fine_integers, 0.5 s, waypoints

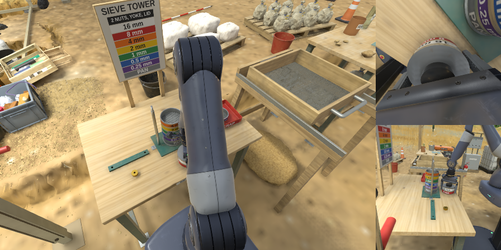R 391 -138 23, -1 0 -100, 85 -53 0, 110. Base. Camera 7 111 779, 55 -35 -76, -54 -84 0
39102,-13846,2346,-27459,-15238,126,11000,0,0,0

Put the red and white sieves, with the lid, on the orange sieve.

39106,-13856,2373,-27458,-15233,127,9238,-4,-3,0
